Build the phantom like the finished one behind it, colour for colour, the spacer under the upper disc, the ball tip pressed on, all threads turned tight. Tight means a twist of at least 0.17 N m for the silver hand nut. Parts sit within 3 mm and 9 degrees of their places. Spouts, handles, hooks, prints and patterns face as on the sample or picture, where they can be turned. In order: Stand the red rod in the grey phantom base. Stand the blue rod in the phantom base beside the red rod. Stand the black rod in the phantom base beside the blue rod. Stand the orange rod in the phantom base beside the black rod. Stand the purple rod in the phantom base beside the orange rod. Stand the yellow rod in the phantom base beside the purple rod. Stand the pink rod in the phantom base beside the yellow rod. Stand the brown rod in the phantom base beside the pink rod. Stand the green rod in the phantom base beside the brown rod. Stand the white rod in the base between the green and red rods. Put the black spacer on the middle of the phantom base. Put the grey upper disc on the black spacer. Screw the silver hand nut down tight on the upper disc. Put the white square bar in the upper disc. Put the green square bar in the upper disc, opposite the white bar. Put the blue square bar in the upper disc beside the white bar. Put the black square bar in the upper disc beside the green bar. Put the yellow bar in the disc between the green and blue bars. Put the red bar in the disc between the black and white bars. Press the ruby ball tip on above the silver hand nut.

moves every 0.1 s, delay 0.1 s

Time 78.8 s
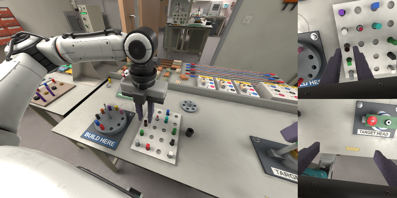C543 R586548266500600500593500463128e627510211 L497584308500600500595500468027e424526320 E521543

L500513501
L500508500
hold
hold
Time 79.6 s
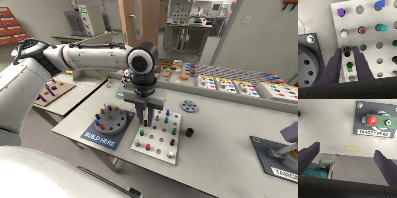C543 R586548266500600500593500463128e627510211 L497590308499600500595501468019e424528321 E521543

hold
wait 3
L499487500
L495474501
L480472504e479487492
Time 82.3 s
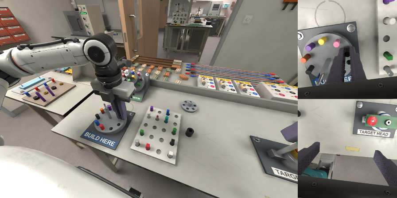C543 R586548266500600500593500463128e627510211 L472586313500600500595500468011e398530309 E521543

hold
hold
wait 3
L500487500
L502474499
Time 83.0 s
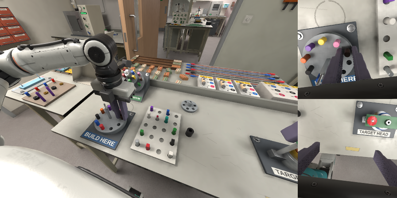C543 R586548266500600500593500463128e627510211 L473587313500600500595500468021e398530309 E521543

L512467496
L524468493500500501506
L537482490e538482518
L545498488e544486518
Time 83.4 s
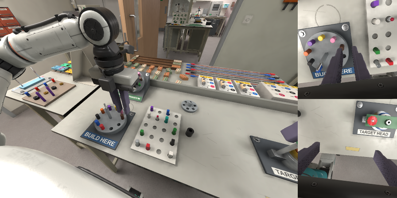C543 R586548266500600500593500463128e627510211 L478574312500600500595500468021e405524313 E521543

L548506487e547491516
L548509486
L548509486
L548510487
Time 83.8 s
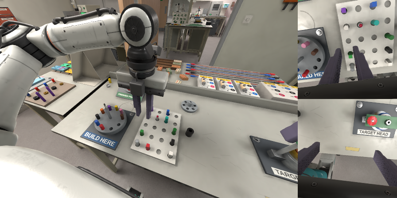C543 R586548266500600500593500463128e627510211 L499575306499600500595501468027e427520320 E521543

L547510487
L545510487
L534511490
L522511495
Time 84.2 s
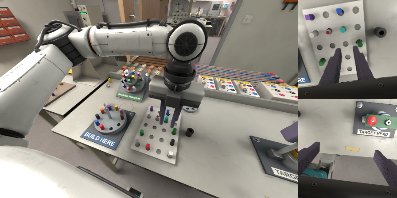C543 R586548266500600500593500463128e627510211 L519579300499600500595501468027e449520321 E521543

L510506498
hold
L500500500
L500500500500500499500
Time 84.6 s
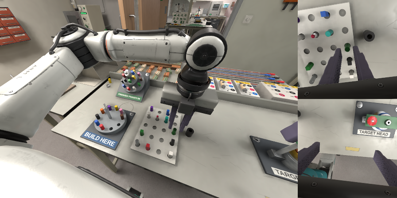C543 R586548266500600500593500463128e627510211 L525582298499600500595501468027e455521321 E521543

L500501500
L500508500e500500500
L500516500
L500517501
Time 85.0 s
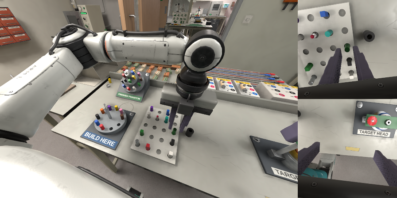C543 R586548266500600500593500463128e627510211 L525584298500600500595500468027e454521321 E521543

L500514501
L500508500
hold
hold
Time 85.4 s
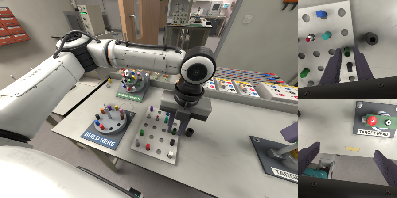C543 R586548266500600500593500463128e627510211 L525590298500600500595500468027e454524321 E521543

L500500500500500500479
hold
hold
hold
hold
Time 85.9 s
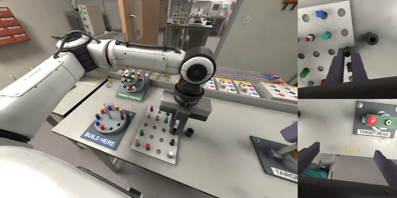C543 R586548266500600500593500463128e627510211 L525590298500600500595500468012e454524322 E521543

hold
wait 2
L499488500
L495477501
L481475502
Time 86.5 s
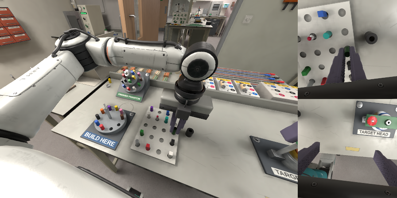C543 R586548266500600500593500463128e627510211 L525586298500600500595500468011e454523321 E521543

L466479504
L456488506
L452496506
L452500506e450503495
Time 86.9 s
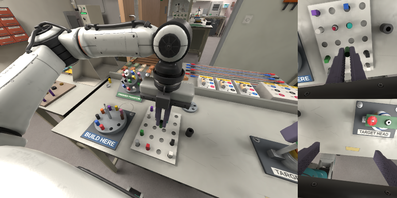C543 R586548266500600500593500463128e627510211 L509579300501600500595499468011e440520322 E521543

L452501506e451503491
L452501506
L452501507
L452502506
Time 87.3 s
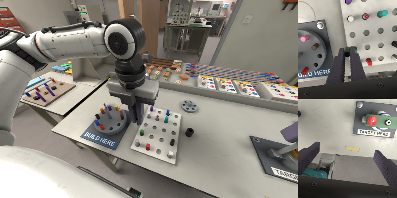C543 R586548266500600500593500463128e627510211 L488579303501600500595499468011e417522318 E521543

L456504505
L468508504
L481510503
L491507502
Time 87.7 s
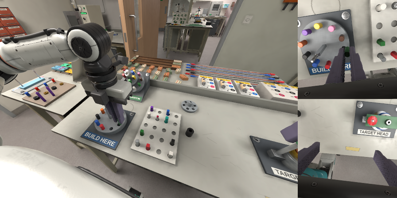C543 R586548266500600500593500463128e627510211 L471582305501600500595499468011e398528309 E521543

hold
hold
hold
L500501499
L500503499
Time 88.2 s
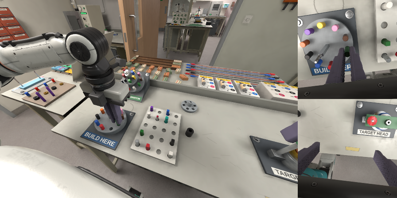C543 R586548266500600500593500463128e627510211 L470583306500600500595500468011e396529307 E521543

L501505500
L501505500
L500504500
L500504500
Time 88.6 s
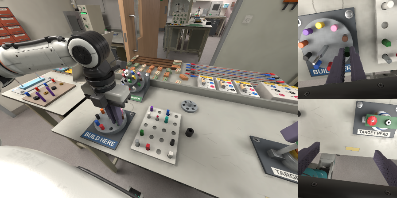C543 R586548266500600500593500463128e627510211 L470584305500600500595500468011e396529307 E521543

L500505500
L500505500
L500504500500500500510
hold
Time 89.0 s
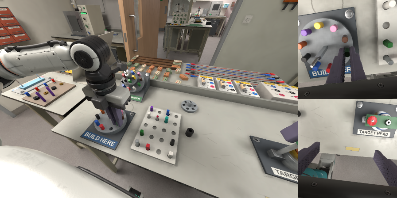C543 R586548266500600500593500463128e627510211 L470586305500600500595500468011e396530307 E521543

hold
hold
hold
hold
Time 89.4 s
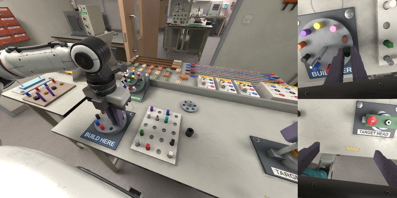C543 R586548266500600500593500463128e627510211 L470587305500600500595500468021e396530307 E521543

hold
hold
L500487500
L502474501
L513468505e515484509
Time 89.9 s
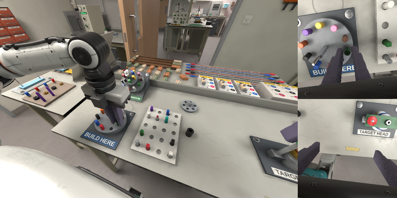C543 R586548266500600500593500463128e627510211 L470583305500600500595500468021e396530307 E521543

L526471510500500500506e528480515
L537487515
L544504518
L546514519
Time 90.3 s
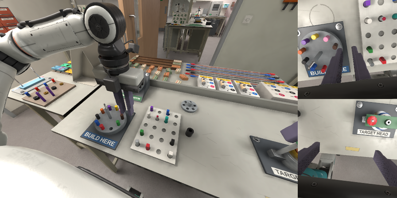C543 R586548266500600500593500463128e627510211 L483574311500600500595500468021e407523313 E521543

L543516517
L532515513
L521513509
L510508505
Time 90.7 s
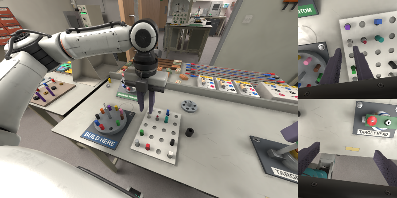C543 R586548266500600500593500463128e627510211 L499580317499600500595500468027e424524320 E521543

L503503501
hold
hold
L500509500
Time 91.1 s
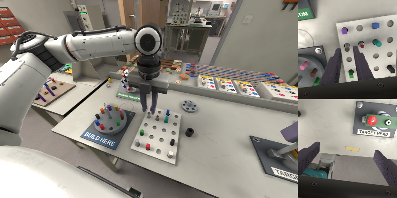C543 R586548266500600500593500463128e627510211 L501582318500600500595500468027e427525321 E521543

L500517500
L499517501
L499514501
L500508500
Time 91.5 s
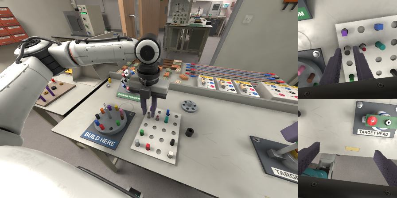C543 R586548266500600500593500463128e627510211 L501588318500600500595500468027e426528321 E521543

hold
hold
L500500500500501500479
hold
hold
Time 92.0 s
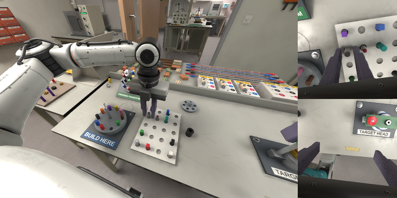C543 R586548266500600500593500463128e627510211 L501589318500600500595500468027e426529321 E521543

hold
hold
hold
hold
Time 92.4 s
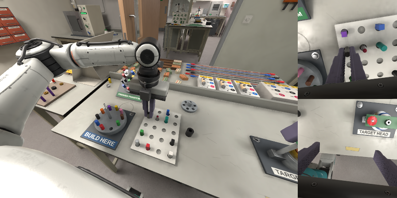C543 R586548266500600500593500463128e627510211 L501589318500600500595500468011e426529321 E521543

hold
L499487500
L497473498
L486466493e488481494
L473467487
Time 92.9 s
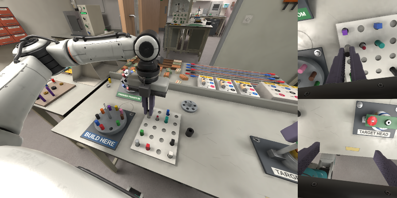C543 R586548266500600500593500463128e627510211 L500584318500600500595500468011e426526321 E521543

L462478481
L455491478
L452497477
L453500478
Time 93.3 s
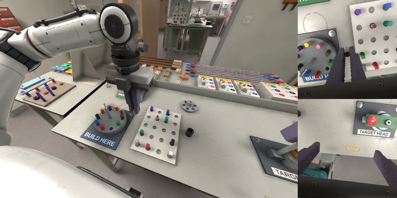C543 R586548266500600500593500463128e627510211 L485574310501600501595499468011e411522315 E521543

L456507480
L462515484
L477520491
L491521497
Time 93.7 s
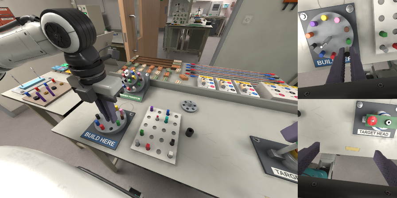C543 R586548266500600500593500463128e627510211 L466577302501600501595499468011e392527304 E521543

L498513499
L500504500
hold
hold
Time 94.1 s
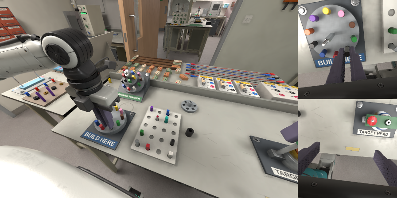C543 R586548266500600500593500463128e627510211 L463582301500600500595500468011e389530302 E521543

L500501500
L500502500
L500504500499499500500
L500505500
L500505500500500500500
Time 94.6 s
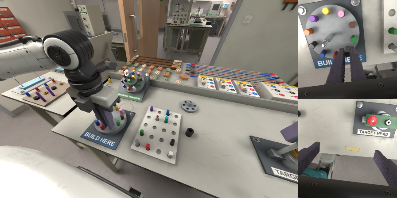C543 R586548266500600500593500463128e627510211 L463583301500600500595500468011e389530302 E521543

L500505500
L500505500
L500505500
L500505500500500500510
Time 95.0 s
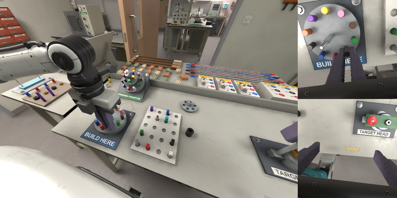C543 R586548266500600500593500463128e627510211 L463586301500600500595500468011e389531302 E521543

hold
hold
hold
hold
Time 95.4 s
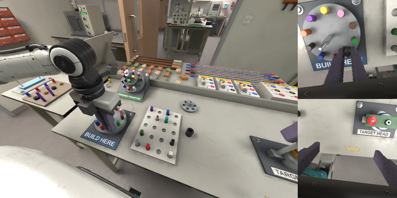C543 R586548266500600500593500463128e627510211 L463587301500600500595500468021e389532302 E521543

hold
L500492500
L501483500500501500500
L504474500500507500500
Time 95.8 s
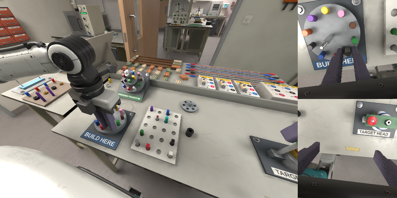C543 R586548266500600500593500463128e627510211 L463584301500600500595500468021e389531302 E521543

L509469500500514500500e511483508
L519474499500517500500e522482515
L529483499500517500525
L535494499500517500500
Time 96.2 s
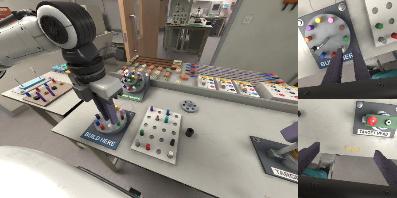C543 R586548266500600500593500463128e627510211 L470573301500600500586500449021e395525306 E521543

L537502499500517500500
L538506499500516500500
L538507500500516500500
L538507500500517499500
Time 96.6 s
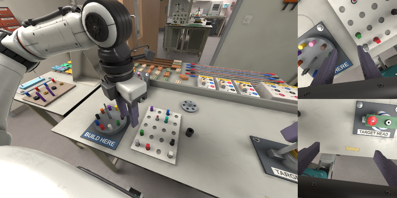C543 R586548266500600500593500463128e627510211 L486573300499600500570500429046e413522316 E521543

L538506499500517499500
L537506499500516499500
L537506499500516499500e535500506
L537506499500517499500e536498503
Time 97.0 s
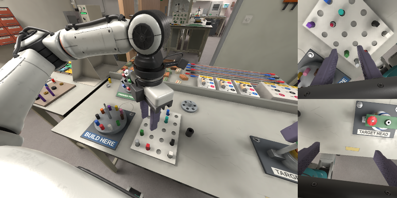C543 R586548266500600500593500463128e627510211 L503576300500600499549500413046e430523321 E521543

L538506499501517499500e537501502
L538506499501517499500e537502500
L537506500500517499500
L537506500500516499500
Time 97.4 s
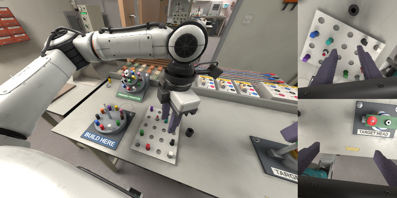C543 R586548266500600500593500463128e627510211 L520579299500600500524500403046e447523322 E521543

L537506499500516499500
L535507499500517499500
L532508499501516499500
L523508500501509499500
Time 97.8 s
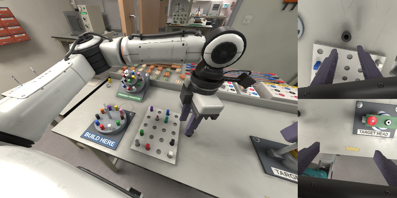C543 R586548266500600500593500463128e627510211 L536582299500600499499499400046e463525320 E521543

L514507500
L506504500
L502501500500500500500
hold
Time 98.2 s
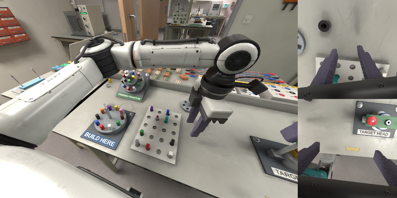C543 R586548266500600500593500463128e627510211 L541585299500600500494500400046e469527318 E521543

hold
hold
R505500498 L505493503
R512500496 L512488508
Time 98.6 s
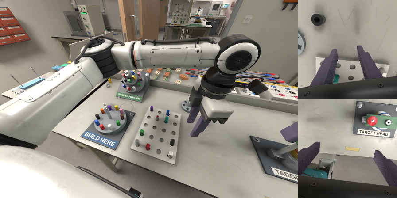C543 R586548266500600500593500463128e627510211 L542584299500600500494500400046e469527318 E521543

R519500494 L523491515
R523500492 L532498521
R524500492 L535503522
R521500493e502504485 L533506521
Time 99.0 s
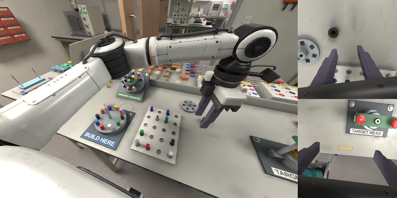C543 R594548263500600500593500463128e629514206 L553581307499600499494499400046e477525314 E521543

R515500495e500499487 L525508516501500499500
R509500497e500500492 L515508510
R504500499e500500497 L507505505
hold
